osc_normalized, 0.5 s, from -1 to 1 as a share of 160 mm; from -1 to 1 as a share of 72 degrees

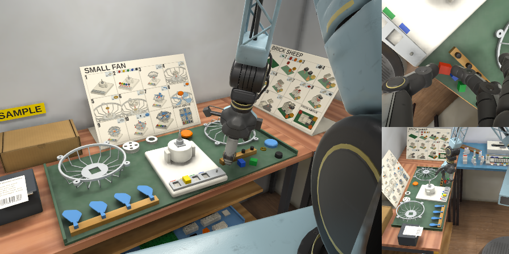R 641 -135 70, 20 0 -98, 79 -59 16, 20, tips 0 -24 175, 30 101 173, 0 20 178, -30 102 173. Camera -49 235 566, 84 -29 -46, -32 -95 1

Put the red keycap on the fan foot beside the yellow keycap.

[-0.091, 0.320, 0.481, -0.001, 0.001, 0.277, 0.93, 0.000, 0.000, 0.000, 0.000, 0.000, 0.000, 0.000, 0.000, 0.000, 0.000, -0.008, 0.001]
